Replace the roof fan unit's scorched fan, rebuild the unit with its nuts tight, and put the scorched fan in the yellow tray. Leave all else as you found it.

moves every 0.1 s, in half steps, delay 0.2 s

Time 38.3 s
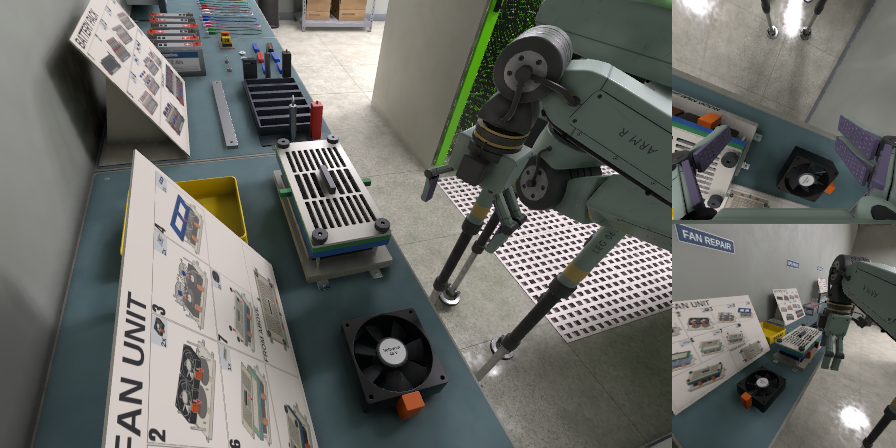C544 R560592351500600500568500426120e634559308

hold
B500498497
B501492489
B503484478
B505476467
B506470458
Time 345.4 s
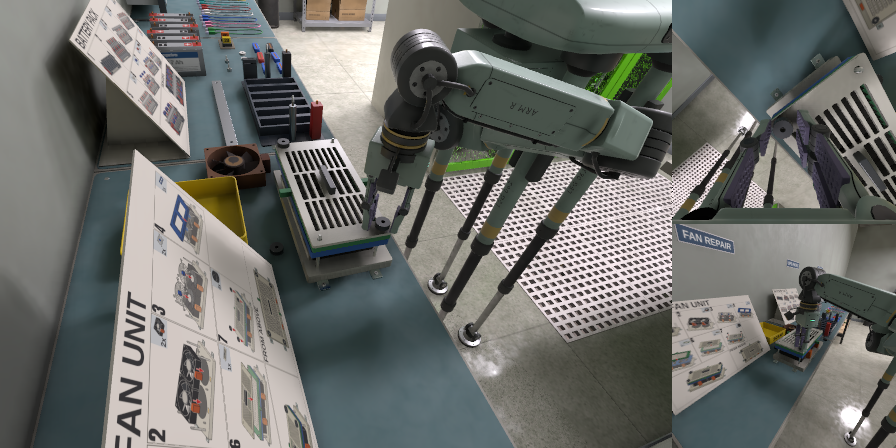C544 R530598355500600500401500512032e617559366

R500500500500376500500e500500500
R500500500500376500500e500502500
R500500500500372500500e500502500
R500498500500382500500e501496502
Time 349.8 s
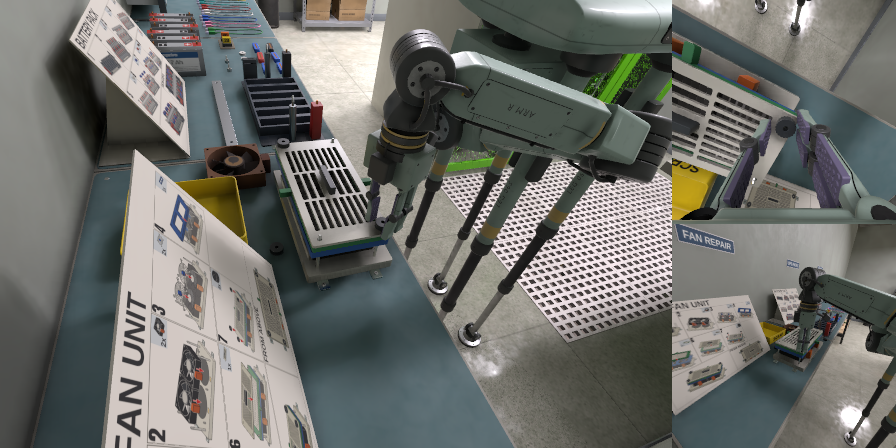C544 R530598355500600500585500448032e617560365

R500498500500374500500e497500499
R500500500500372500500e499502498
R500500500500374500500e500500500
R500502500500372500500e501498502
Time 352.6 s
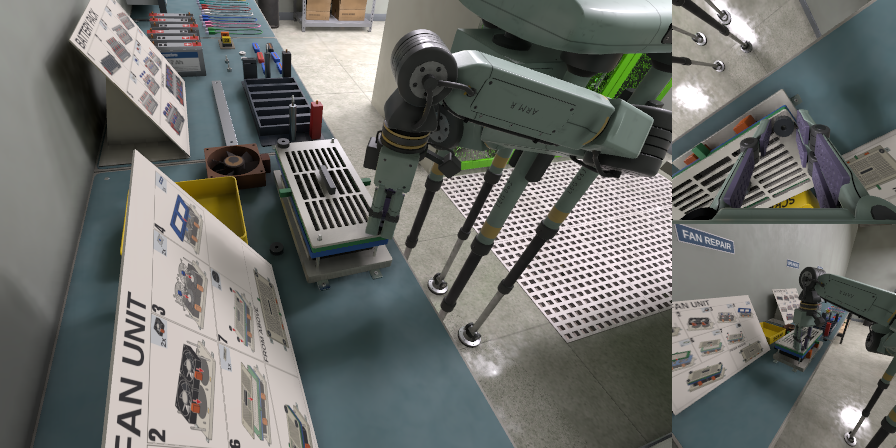C544 R530598355500600500465500406027e617560365

R499502498500624500500e497514492
R499502498500628500500e499502498
R497502497498628501500e500498500
R497502497498628501500e501498502
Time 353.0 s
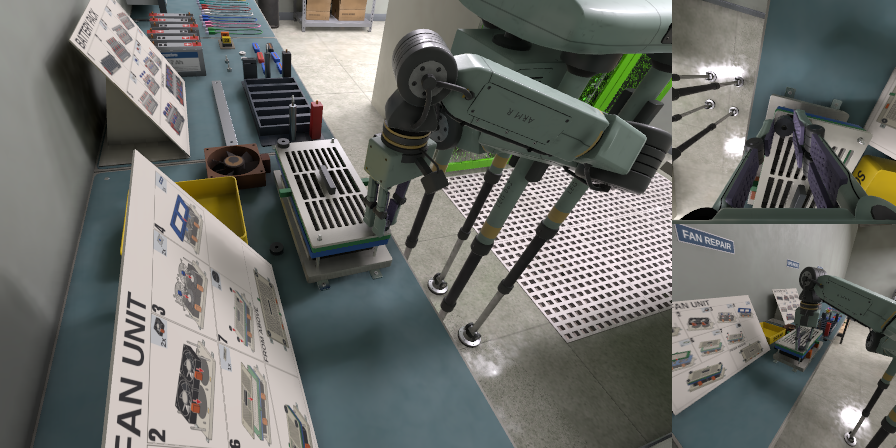C544 R531598355500600500406501466023e616564363

R497502497501628502500e499504498
R497502497501626502500e499508496
R495502497501626502500e500500500
R495502497499626503500e501496502
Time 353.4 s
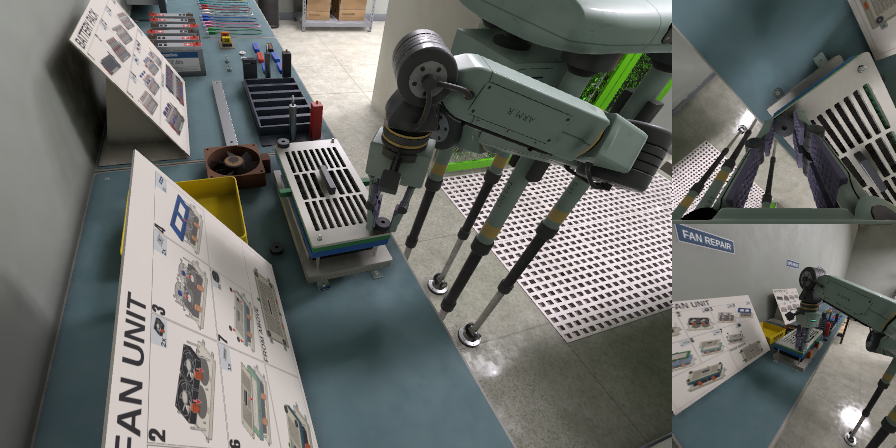C544 R531598355501600501415500552023e616564363

R496502499499626503500e500502500
R494502500501628502500e501496502
R494502500501628502500e497504497
R494502500501628502500e499506496
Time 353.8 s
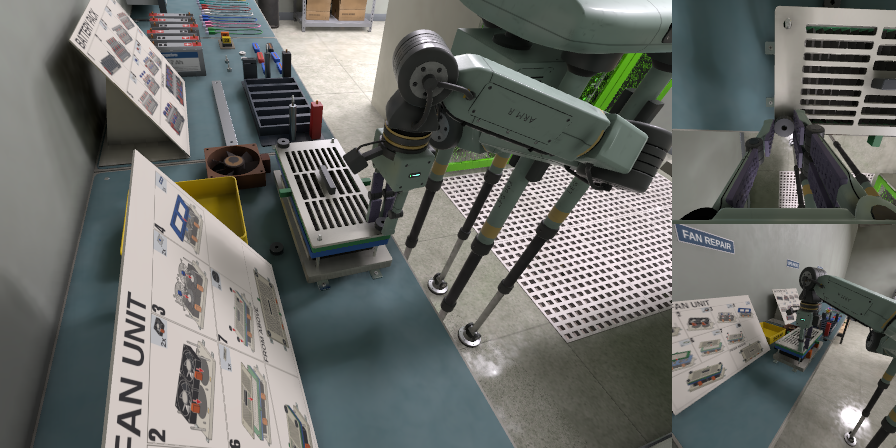C544 R531598355501600500486500599023e616564363

R494502502501628502500e500502500
R494502502501630502500e501498502
R494502502501630502500e499502498
R496502501501628502500e500498500
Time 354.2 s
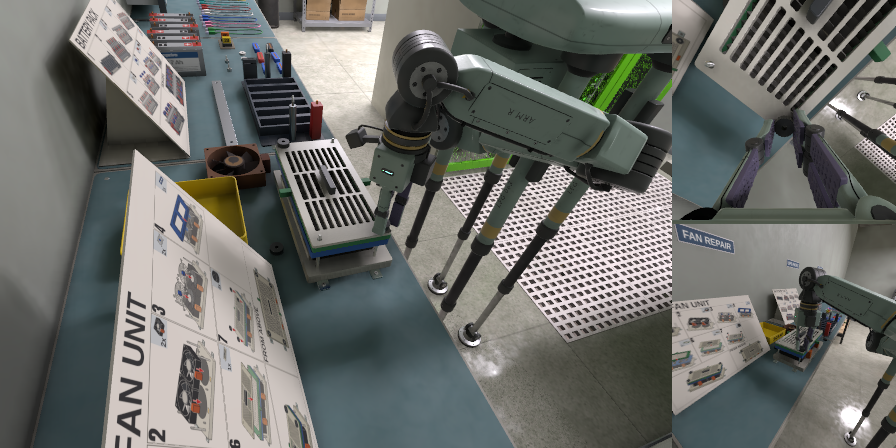C544 R531598355501600500569500573023e616564363

R497502503501626502500e499504498
R497502503500628500500e497506497
R497502503500626500500e500500500
R497502503500626500500e501496502
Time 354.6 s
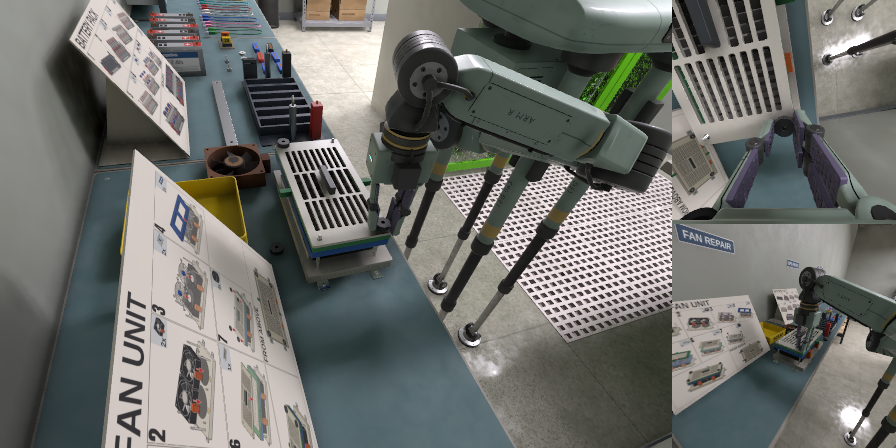C544 R531598355500600500600500492023e616564363

R499502503500626500500e497502499
R499502503500628500500e492524488
R499502503500618500500e495518491
R498502501500578500500e500500500
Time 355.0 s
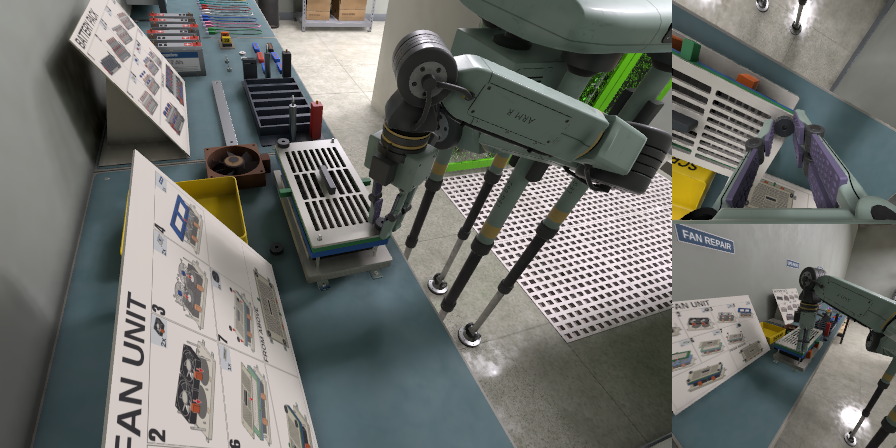C544 R530598355500600500556500417023e616566362

hold
R500502500500506500500
hold
hold
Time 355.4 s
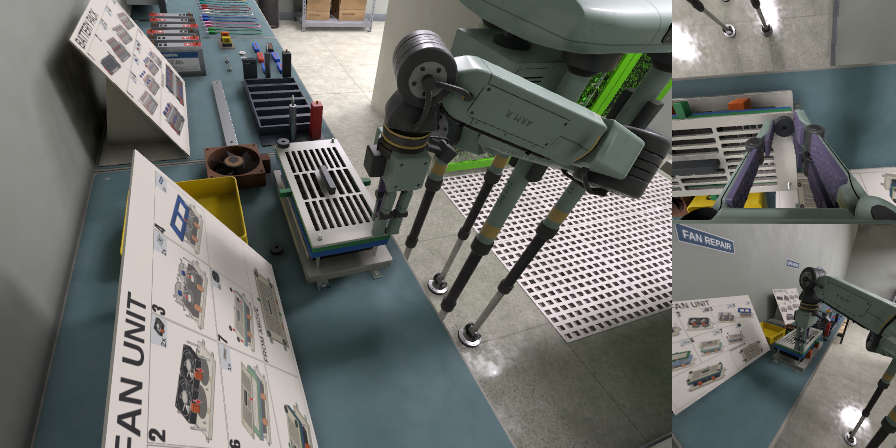C544 R530598355500600500525500403023e616566362

R500502500500450500510
R500502500500400500509e510454524
R500502500500372500500e509462520
R500498500500374500500e503484509
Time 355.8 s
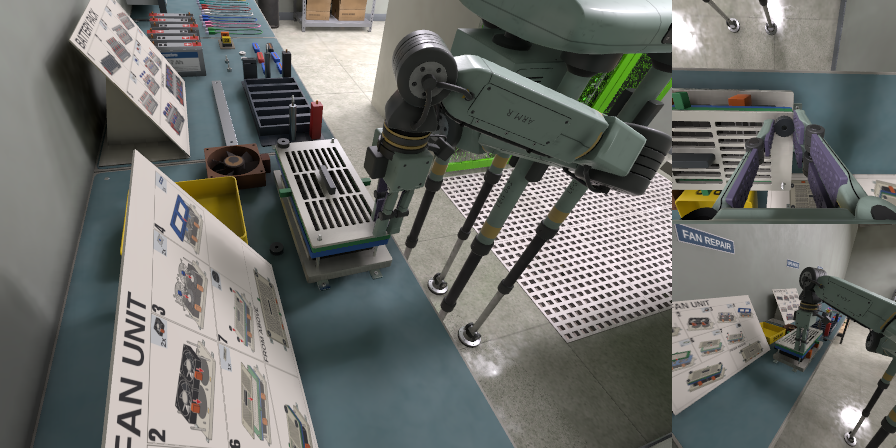C544 R530598355500600500554500416027e617562364

R500500500501372502500e501500502
R500500500501372502500e500502500
R500500500501374502500e499504498
R500500500500374500500e499502498
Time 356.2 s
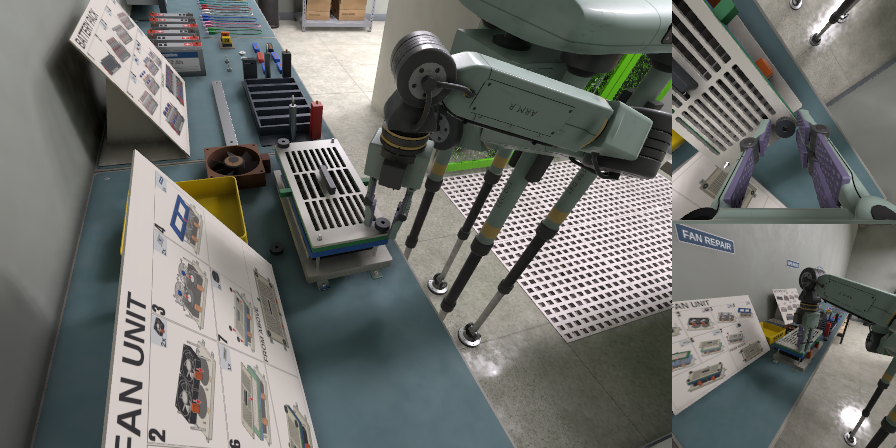C544 R530598355500600500599500490032e617560366

R500500500500374500500e498496501
R500500500500372500500e498496501
R500500500500372500500e499502498
R500500500500372500500e499502498
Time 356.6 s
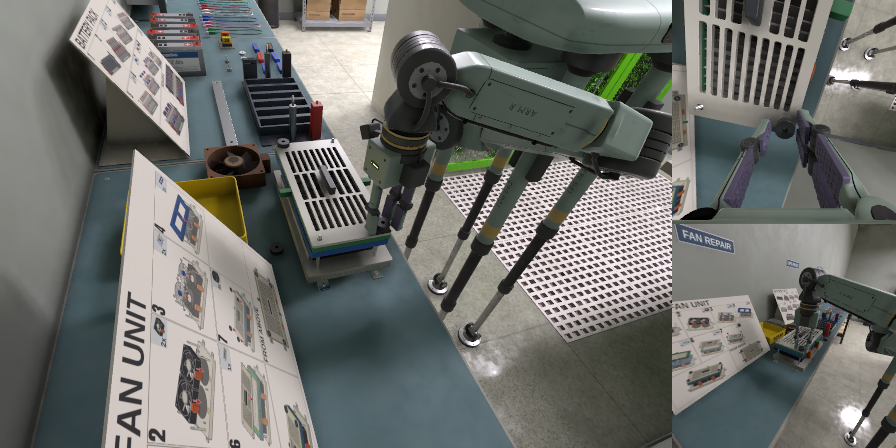C544 R530598355500600500571500571032e617559366

R500500500501374502500e500502500
R500500500501374502500e501498502
R500500500500374500500e501498502
R500498500500374500500e497500499
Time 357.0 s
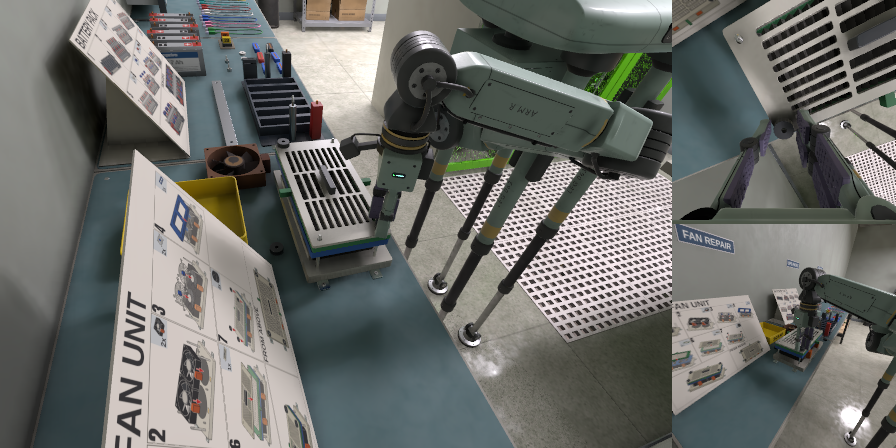C544 R530598355500600500489500599032e617560366

R500500500500372500500e500500500
R500500500500372500500e500500500
R500500500500372500500e499504498
R500500500500374500500e499504498
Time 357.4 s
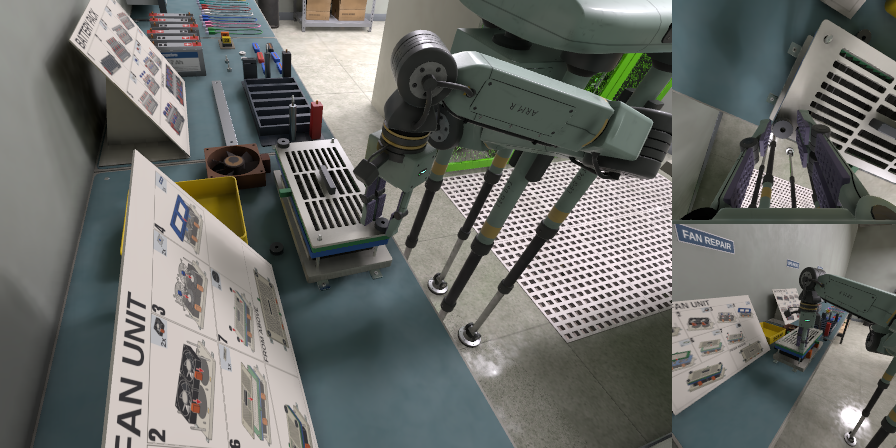C544 R530598355500600500416500554032e617559366

R500500500500372500500e500500500
R500500500500372500500e501496502
R500500500501372502500e501498502
R500500500501372502500e502502499
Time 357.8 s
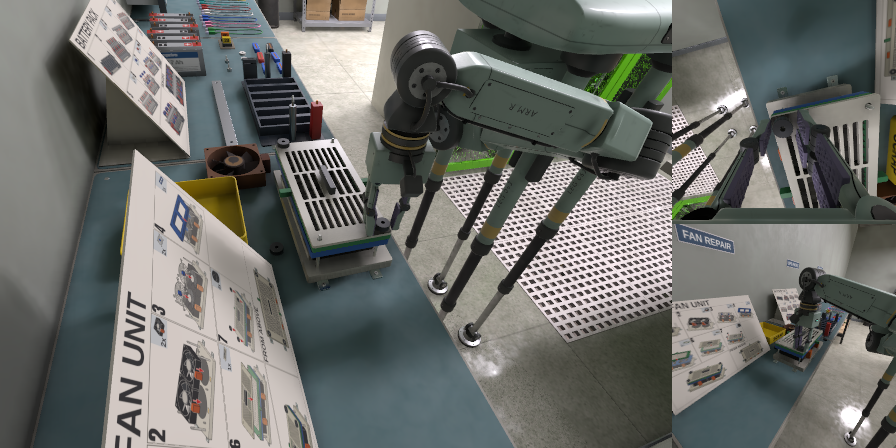C544 R530598355500600500405500468032e617560366

R500500500500372500500e500500500
R500500500500384500500e497500499
R500500500500422500500
hold
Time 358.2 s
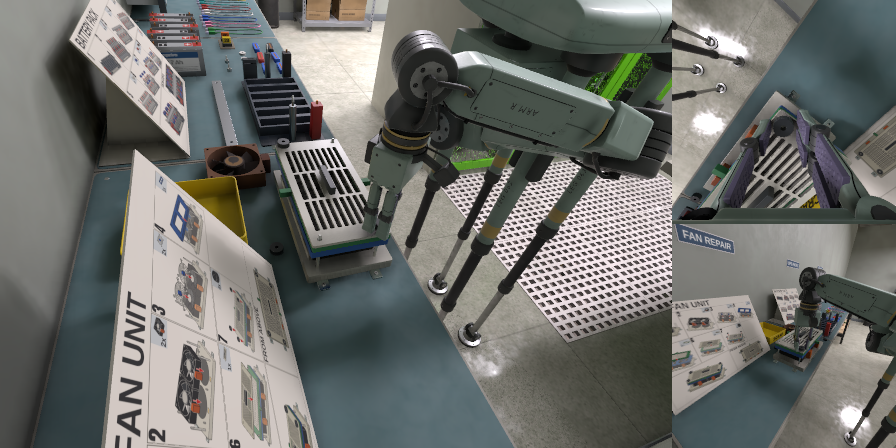C544 R530598355500600500463500407032e617560366

hold
hold
R500500500500550500487
R500500500500598500500e494522487
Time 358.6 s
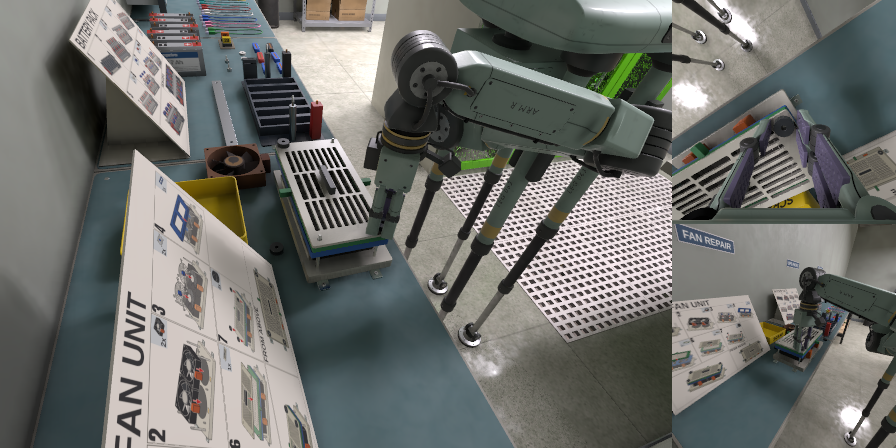C544 R530598355500600500477500403032e617559366

R500502500500624500500e493526485
R500500500500626500500e496512493
R499500496500626500500e496508495
R497500497500626500500e496506495
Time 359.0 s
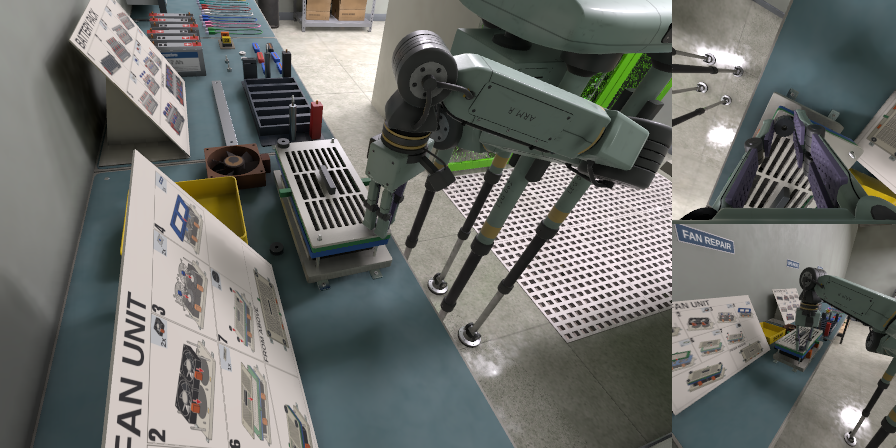C544 R531598355500600500415500447024e617564363

R497500497498626501495e497500499
R497500497499628503500e501494504
R495500497499624503500e501498502
R495500497501628502500e500500500
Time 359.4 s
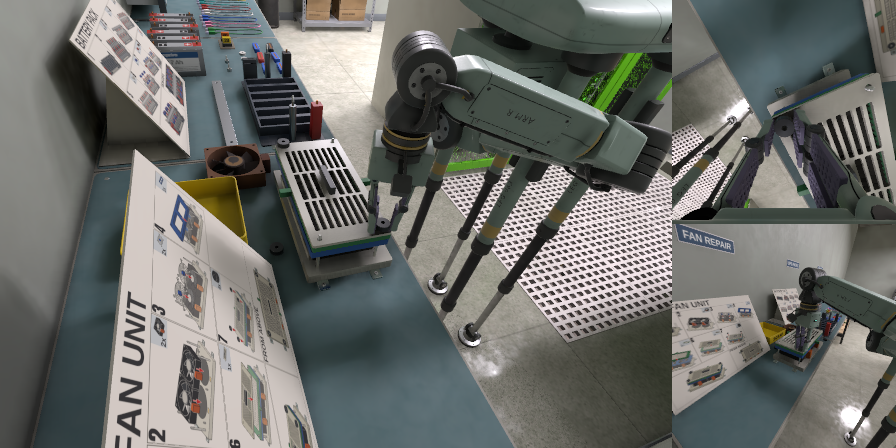C544 R531598355501600500405501532024e616564363

R496500499501626502500e499504498
R496500499501626502500e499506496
R496500499499626503500e500500500
R496500501501628502500e501496502
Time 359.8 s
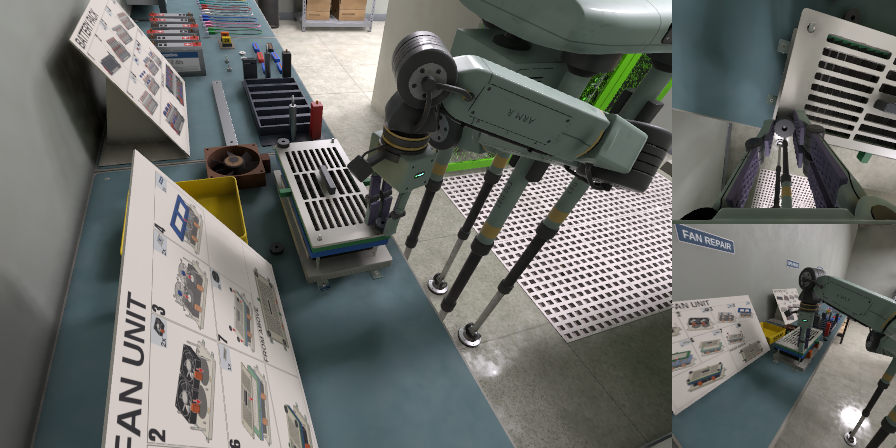C544 R531598355501600500465500594023e616564363

R496500501501626502500e500500500
R496500501501628502500e500500500
R496500501501626502500e497502499
R496500501500626500500e497506497
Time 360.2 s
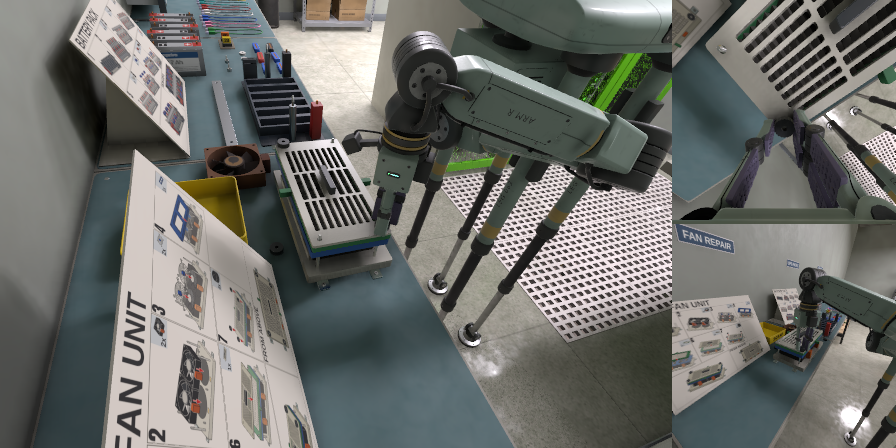C544 R531598355500600500552500586023e616564363

R496500501500626500500e500500500
R497500503500624500500e503494503
R497500503500628500500e500498500
R499500503500626500500e500500500
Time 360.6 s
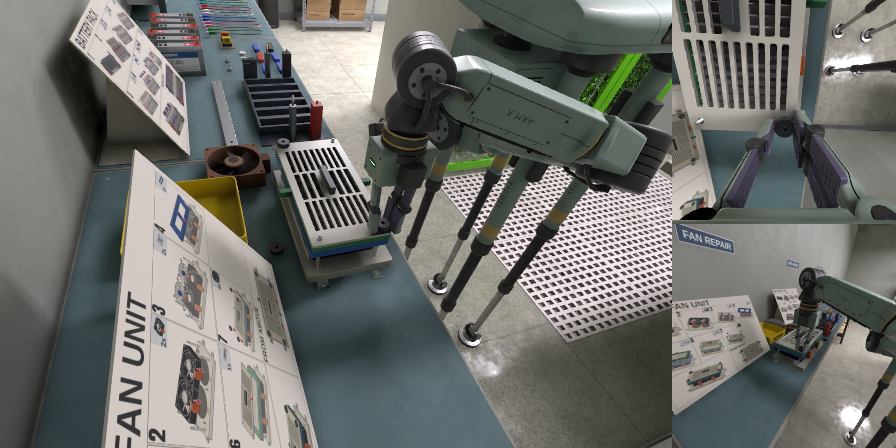C544 R531598355500600499599500514023e616564363

R498500501502626499500e499502498
R498500501502628499500e497506497
R498500501500630500500e492522488
R498500501500620500500e498512494
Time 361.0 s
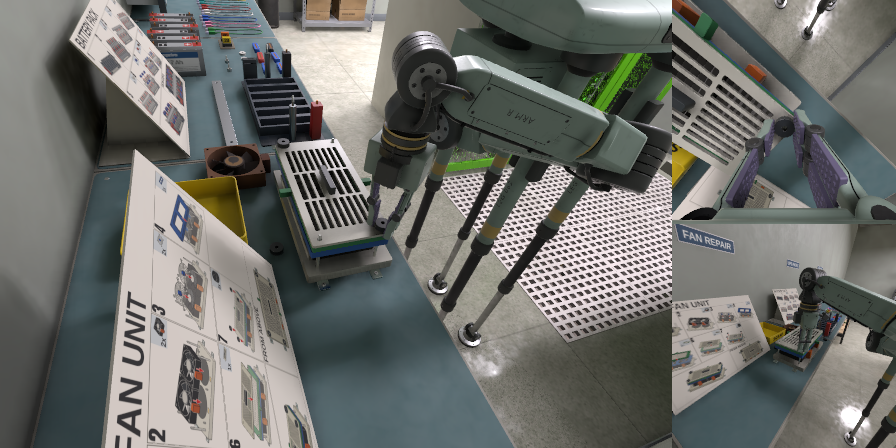C544 R530598355500600500574500432023e616564363

R498500501500578500500
hold
hold
hold
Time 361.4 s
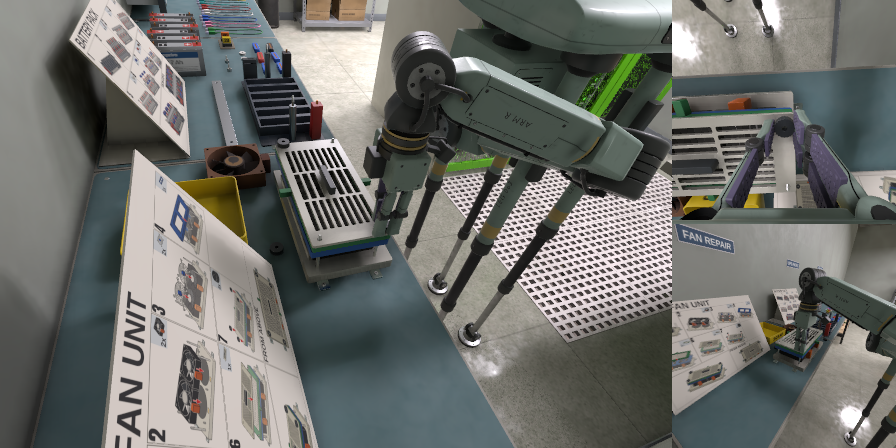C544 R530598355501600500525500403023e615567362

R497500499501450502510e509474514
R497500499501402502508
R500500500500374500500e509460522
R503500501500374500500e506484511
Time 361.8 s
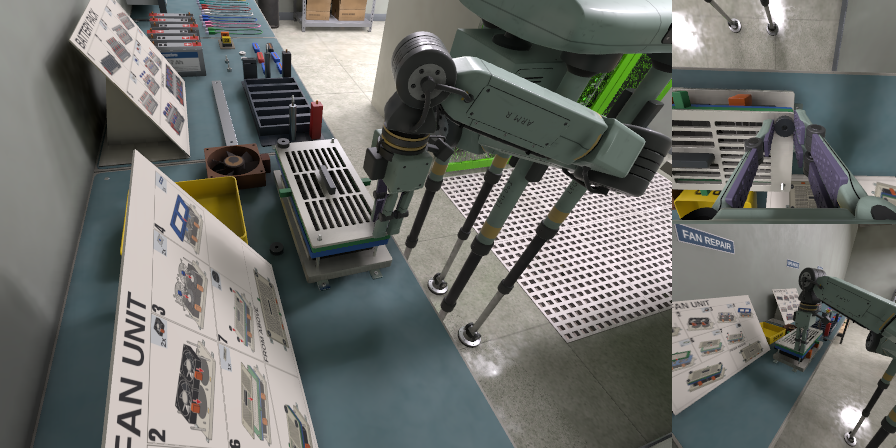C544 R530598355500600500555500416030e617562364

R502500499500374500500e501498502
R500500500500372500500e500500500
R500500500500374500500e499496503
R500500500500374500500e501496502
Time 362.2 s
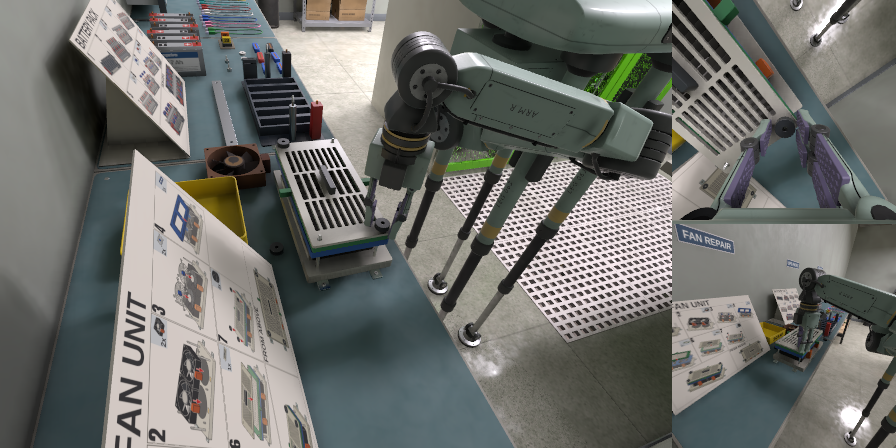C544 R530598355500600500599500490031e617560365

R500500500500376500500e499502498
R500500500500374500500e499502498
R500500500500374500500e500502500
R500500500500374500500e500502500
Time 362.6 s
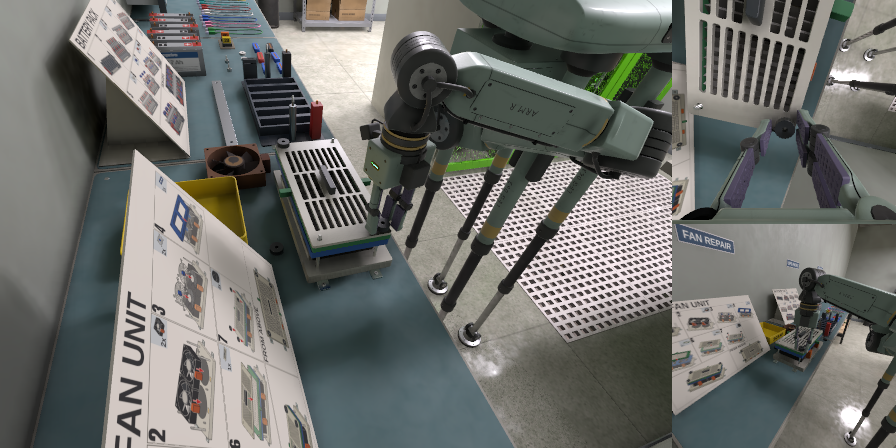C544 R530598355500600500570500571031e617560366

R500500500500374500500e499504498
R500500500500374500500e499500498
R500500500500372500500e500500500
R500500500500374500500e501498502
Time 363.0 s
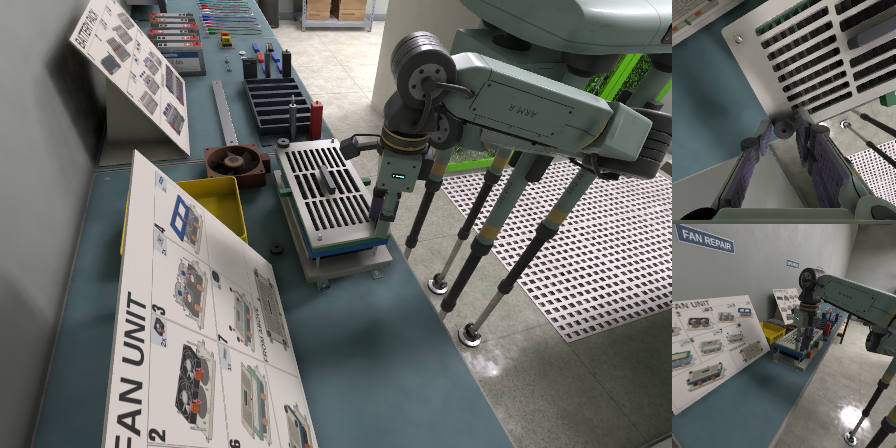C544 R530598355500600500489500599031e617560365

R500500500500372500500e500500500
R500498500500374500500e500498500
R500500500500372500500e502502499
R500500500500374500500e500502500
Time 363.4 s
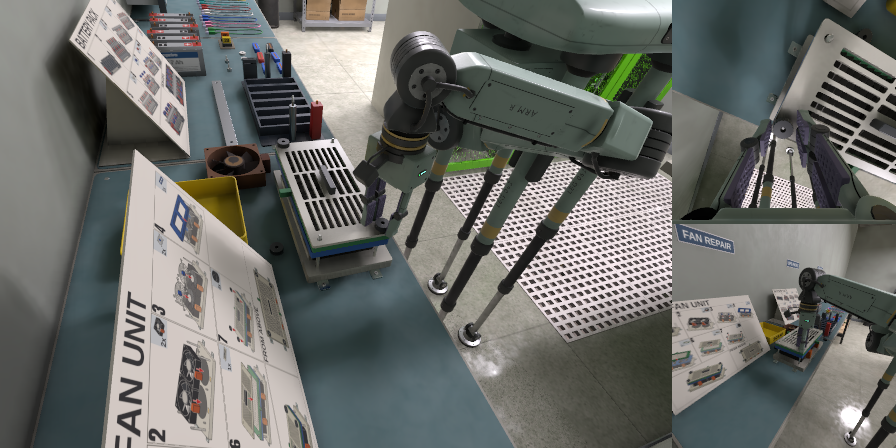C544 R530598355500600500415500553031e617560366

R500500500500374500500e501498502
R500500500500374500500e500500500
R500500500500372500500e500500500
R500500500500374500500e500500500
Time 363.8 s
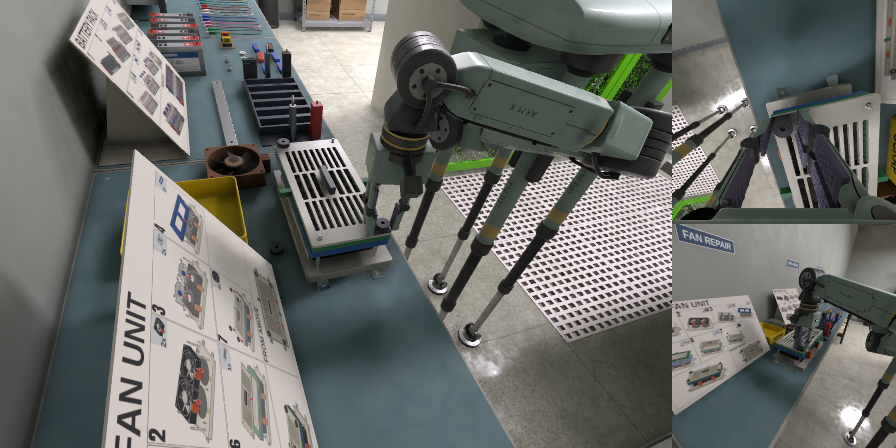C544 R530598355500600500405500468031e617559366

R500500500500374500500e499502498
R500500500500380500500e499502498
R498500501500422500500e499502498
R500500500500466500500
